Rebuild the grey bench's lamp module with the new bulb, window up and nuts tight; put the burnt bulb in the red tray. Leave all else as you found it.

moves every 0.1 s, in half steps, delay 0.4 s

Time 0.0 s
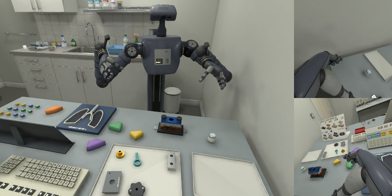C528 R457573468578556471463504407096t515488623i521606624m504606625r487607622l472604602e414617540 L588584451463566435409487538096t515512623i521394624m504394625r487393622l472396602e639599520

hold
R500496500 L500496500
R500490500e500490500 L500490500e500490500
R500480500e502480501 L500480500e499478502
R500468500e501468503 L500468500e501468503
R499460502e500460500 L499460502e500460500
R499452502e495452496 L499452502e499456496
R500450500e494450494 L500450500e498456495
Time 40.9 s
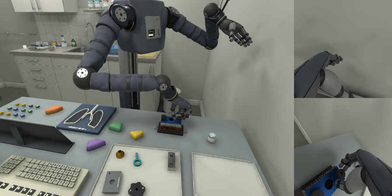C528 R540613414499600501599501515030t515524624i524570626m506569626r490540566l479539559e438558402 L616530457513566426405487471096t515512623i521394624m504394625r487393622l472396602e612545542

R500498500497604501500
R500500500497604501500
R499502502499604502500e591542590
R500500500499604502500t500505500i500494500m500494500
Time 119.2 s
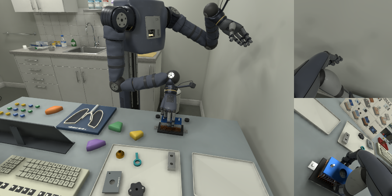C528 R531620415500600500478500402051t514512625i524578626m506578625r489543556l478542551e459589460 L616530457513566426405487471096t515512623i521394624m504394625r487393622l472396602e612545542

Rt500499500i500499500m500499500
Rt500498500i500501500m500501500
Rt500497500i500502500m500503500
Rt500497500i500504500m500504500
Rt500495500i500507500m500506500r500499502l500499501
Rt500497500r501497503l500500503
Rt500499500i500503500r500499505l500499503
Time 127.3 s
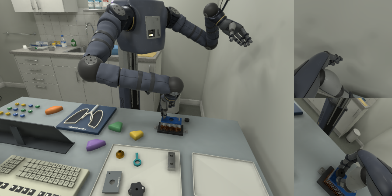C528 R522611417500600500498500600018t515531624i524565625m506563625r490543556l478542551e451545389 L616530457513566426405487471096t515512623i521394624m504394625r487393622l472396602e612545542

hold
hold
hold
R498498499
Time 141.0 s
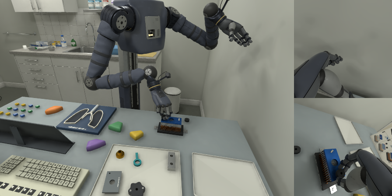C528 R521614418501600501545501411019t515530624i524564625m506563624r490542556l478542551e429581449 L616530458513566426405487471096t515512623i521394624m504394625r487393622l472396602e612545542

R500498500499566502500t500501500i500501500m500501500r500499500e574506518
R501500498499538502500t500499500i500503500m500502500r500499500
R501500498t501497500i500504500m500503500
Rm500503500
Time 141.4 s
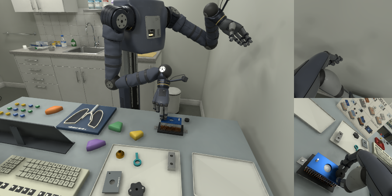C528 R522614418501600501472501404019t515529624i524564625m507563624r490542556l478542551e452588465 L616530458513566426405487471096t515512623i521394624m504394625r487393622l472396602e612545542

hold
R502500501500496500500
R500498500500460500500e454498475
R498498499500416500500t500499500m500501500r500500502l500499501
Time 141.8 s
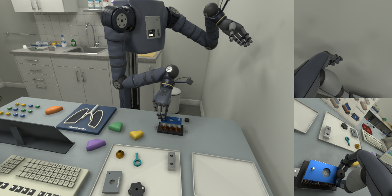C528 R522613418500600500450500413025t514526624i524567625m507566625r490542556l478542551e462589468 L616530457513566426405487471096t515512623i521394624m504394625r487393622l472396602e612545542

R496500499500394500500l501498503
R497500501500390500500m500501500r500499506l501498506e380470415
R499498502500390500500
R502498501501390498500r500499504e394434381
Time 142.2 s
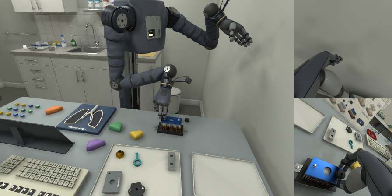C528 R522613418500600500469500405027t515526624i524569625m507567625r490542556l478542551e458589466 L616530458513566426405487471096t515512623i521394624m504394625r487393622l472396602e612545542

R502500501503390499500m500501500r500500502l500500502
R499500502503390499500r500500502l500500502
R497500501503390499500i499501500r500500502
R498498499503390499500r500500502
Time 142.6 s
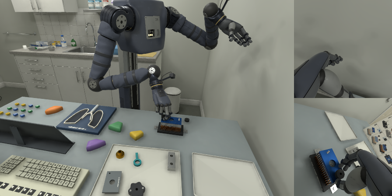C528 R522613418499600499548500412029t515525624i524569625m507568625r490541562l479539557e433583449 L616530458513566426405487472096t515512623i521394624m504394625r487393622l472396602e612545542

R499498497503400499500r500500502l500500501
R499498496501412498500
R501498498501416498500
R501498498503414499500
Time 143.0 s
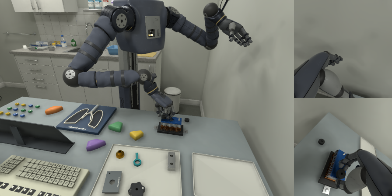C528 R522614418499600500597501476029t515525624i524569625m507569625r490540565l479539559e419563420 L616530457513566426405487471096t515512623i521394624m504394625r487393622l472396602e612545542

R501498498503412499500
R500498500503404499500
R502500501502396501500t500502500i500498500m500499501
R504500501502390501500t500505500i500495500m500496501
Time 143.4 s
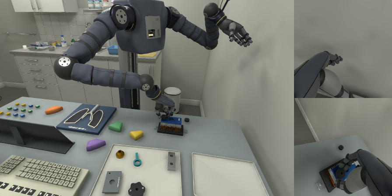C528 R522613418499600499591501541030t515525624i523569625m507569625r490540566l478539560e423547402 L616530457513566426405487471096t515512623i521394624m504394625r487393622l472396602e612545542

R502500501502392501500
R502498501500426500500t500504500i500495500m500494500
R500498500499470502500t500499500i500495500m500494500
Rt499504499i500498499m500498499
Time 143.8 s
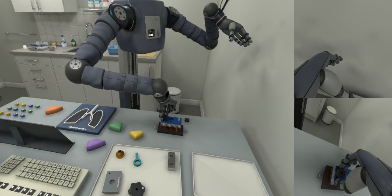C528 R521613417500600499541500591028t515526624i523569625m507569625r490540566l478539560e436549396 L616530457513566426405487471096t515512623i521394624m504394625r487393622l472396602e612545542

Rt500510497i500497498m499497497r500500497l501500498
R500500500500502500500t500513496i499496498m499496497
R500500500500534500500t500510497i500497499m500496498r500500497l501500497
R500500500500576500500t500509498m500495499r500500497l501500497
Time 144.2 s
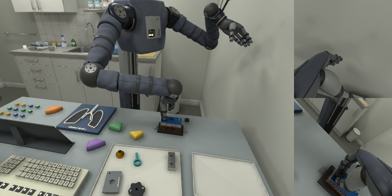C528 R522613418500600500498500600021t516528625i524564626m507564626r490540566l478539560e449552394 L616530457513566426405487471096t515512623i521394624m504394625r487393622l472396602e612545542

R499498502500598500500i499496499r500500497
R499498502501602498500r500500497l500500498e417472513
R500500500501600498500t501510498m500494498r500500497l500500498
R503500499500598500500t502511497i499496499l500500498e434486525
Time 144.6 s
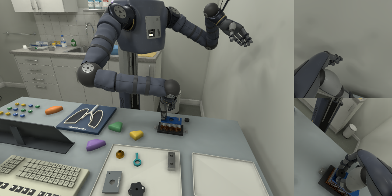C528 R522614417499600500516500599019t515530624i524564625m506565625r490540563l479539557e447552394 L616530457513567426405487471096t515512623i521394624m504394625r487393622l472396602e612545542

R502500501500596500500t502512496i499495499m500493497r500501497l500501498e439524552
R502500501499596497500t501513496i499494499l500501498e446550574
R502500501498596499500
R502500501500600500500r499501499l500501499e480582603
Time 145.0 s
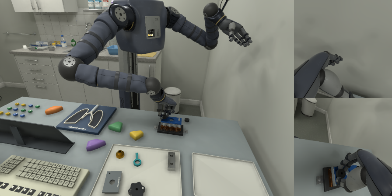C528 R521614418499600500574500568019t515530624i523564625m506565626r490540560l479539554e430547397 L616530458513566426405487471096t515512623i521394624m504394625r487393622l472396602e612545542

R503500499500604500500
R501500498497606501500
R501500498497604503500r500501499l500501499
R501500498499604502500
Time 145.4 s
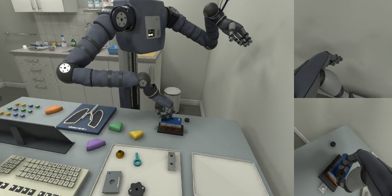C528 R522614418500600501600500494019t515530624i523563625m506564625r491541557l479540552e419555411 L616530457513566426405487471096t515512623i521394624m504394625r487393622l472396602e612545542

R501500496499604502500
R499500497499604502500e605548597
R499500497499604504500e608532560
R499500497499604502500
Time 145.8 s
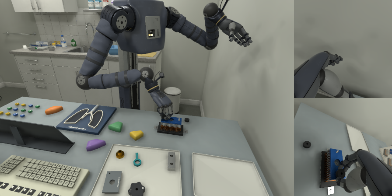C528 R522614418501600500574500433019t515530624i523563625m506564625r490542556l478541551e423576440 L616530458513566426405487471096t515512623i521394624m504394625r487393622l472396602e612545542

R499498497499592502500t500507498i500498499m500497499e608514549
R500498500501572503500t500501500i500501500m500501500e586508527
R500500500501548503500t500499500i500502500m500502500e554502504
Rt500498500i500503500m500503500
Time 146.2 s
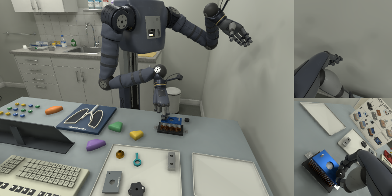C528 R522614418501600500496500400019t516529624i523562625m506563625r490542556l478542551e444587461 L616530458513566426405487471096t515512623i521394624m504394625r487393622l472396602e612545542

R498500499500504500500t501497500i500504500m500504500
R500500500500500500500
Rt501498500
R502498501500476500500t500499500
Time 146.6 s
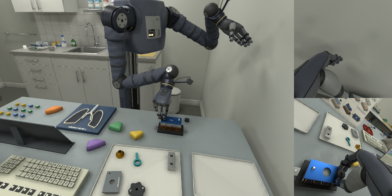C528 R522614418500600500450500413022t515527624i523564625m507565625r490542556l478542551e461588468 L616530457513566426405487471096t515512623i521394624m504394625r487393622l472396602e612545542

R500498500500432500500i500501500r500500503l500498504
R498498499500400500500t499500500r500499504l500499503e387490436
R497498501500390500500i500501500r500498507l501498506
R497500501500390500500i500501500r500500504l500500503e379460404
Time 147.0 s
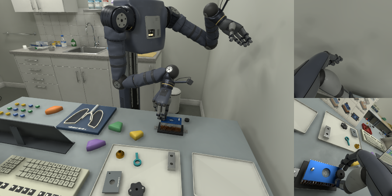C528 R522614418500600500452500412029t516525624i524568625m507569625r490542556l478542551e462588468 L616530458513566426405487471096t515512623i521394624m504394625r487393622l472396602e612545542

R500500500503390499500r500500504l500500503
R502500501503390499500r500500502l500500502
R501498503501390498500r500500502e421406364
R499498502501390498500r500500502
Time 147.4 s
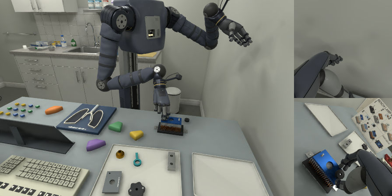C528 R522613417499600499511500401029t516524624i524568625m507569625r490541560l478540554e442586456 L616530458513566426405487472096t515512623i521394624m504394625r487393622l472396602e612545542

R500500500503390499500l501500501
R501500498503396499500r500499501
R499498497503406499500r500499501l500499501
R499496497503414499500l500499501
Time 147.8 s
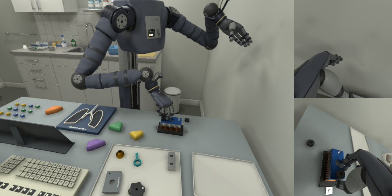C528 R522613418499600499586500449030t515524624i524569625m507569625r490541564l478540558e422571431 L616530458513566426405487471096t515512623i521394624m504394625r487393622l472396602e612545542

R499498497503414499500
R501498498503412499500
R501498498503404499500
R502498501502396501500
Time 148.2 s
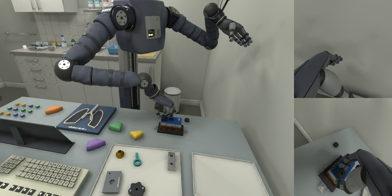C528 R522614418499600499599501513030t515524624i524569625m507569625r490540566l479540559e421550406 L616530457513566426405487471096t515512623i521394624m504394625r487393622l472396602e612545542

R504500501502392501500t500505500i500496500m500495500
R504500501502390501500
R502500501502414501500t500505500i500496500m500495500
R500498500502456501500t500502500i500495500
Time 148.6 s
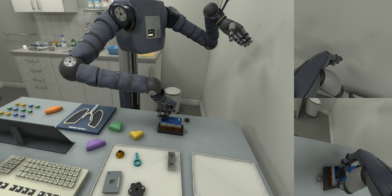C528 R521613418500600499570501571030t515524624i524569625m507569625r490540566l479539560e430547397 L616530457513566426405487471096t515512623i521394624m504394625r487393622l472396602e612545542

Rt499500500i501500500m500499500
Rt500505498i500498499m500497498r500500499l500500499
Rt500511497i499496499m500495498r500500497l501500497
R500500500t501513497i499495499m500494498
